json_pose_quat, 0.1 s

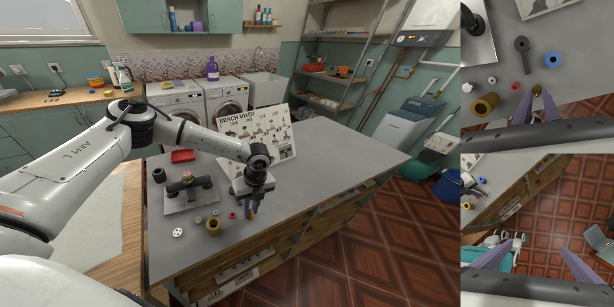R 290 -332 431, 0 0 -100, 0 -100 0, 128. L 473 86 40, 0 0 -100, 65 -76 0, 25. Base. Head 22 38. Camera 150 33 558, 73 30 -61, 38 -93 0
{"right": {"position": [0.290, -0.332, 0.431], "rotation": [0.000, -1.000, 0.001, 0.000], "gripper": 0.128}, "left": {"position": [0.473, 0.086, 0.040], "rotation": [0.000, 0.939, 0.344, -0.002], "gripper": 0.025}, "base": [0.000, 0.000, 0.000], "head": [0.389, 0.662]}

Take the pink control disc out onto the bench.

{"left": {"position": [0.473, 0.086, 0.045]}, "head": [0.387, 0.662]}
